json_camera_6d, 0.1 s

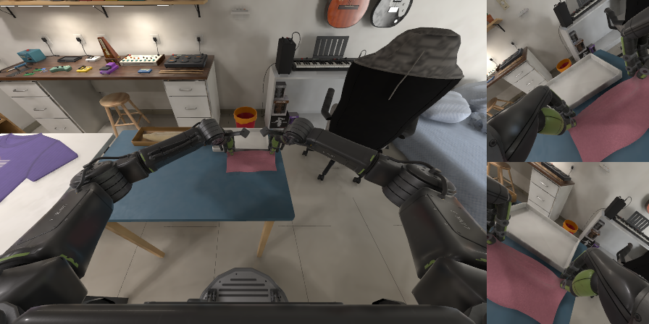R 123 -52 708, -14 63 76, -6 -77 63, 0, tips 15 39 126, 21 53 126, 4 50 126, -12 47 122, -28 49 109. L -51 -49 707, 14 63 76, -7 77 -63, 0, tips 16 -37 126, 22 -51 126, 4 -52 126, -13 -47 122, -27 -48 109. Base. Head 0 49. Camera 1333, 0 -66 -75
{"right": {"position": [0.123, -0.052, 0.708], "rotation": [-0.988, -0.041, -0.150, -0.064, -0.772, 0.632], "gripper": 0.000, "thumb": [0.015, 0.039, 0.126], "index": [0.021, 0.053, 0.126], "middle": [0.004, 0.050, 0.126], "ring": [-0.012, 0.047, 0.122], "little": [-0.028, 0.049, 0.109]}, "left": {"position": [-0.051, -0.049, 0.707], "rotation": [0.988, -0.033, -0.151, -0.071, 0.773, -0.630], "gripper": 0.000, "thumb": [0.016, -0.037, 0.126], "index": [0.022, -0.051, 0.126], "middle": [0.004, -0.052, 0.126], "ring": [-0.013, -0.047, 0.122], "little": [-0.027, -0.048, 0.109]}, "base": [0.000, 0.000, 0.000], "head": [0.002, 0.850]}

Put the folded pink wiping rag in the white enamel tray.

{"right": {"position": [0.087, -0.078, 0.722], "rotation": [-0.988, -0.038, -0.147, -0.055, -0.814, 0.578], "gripper": 0.000, "thumb": [0.016, 0.050, 0.122], "index": [0.021, 0.044, 0.123], "middle": [0.004, 0.047, 0.125], "ring": [-0.012, 0.047, 0.122], "little": [-0.028, 0.049, 0.109]}, "left": {"position": [-0.086, -0.075, 0.721], "rotation": [0.986, -0.021, -0.165, -0.078, 0.814, -0.575], "gripper": 0.000, "thumb": [0.016, -0.058, 0.119], "index": [0.020, -0.041, 0.122], "middle": [0.005, -0.046, 0.123], "ring": [-0.013, -0.047, 0.122], "little": [-0.027, -0.049, 0.109]}, "base": [0.000, 0.000, 0.000], "head": [0.001, 0.850]}
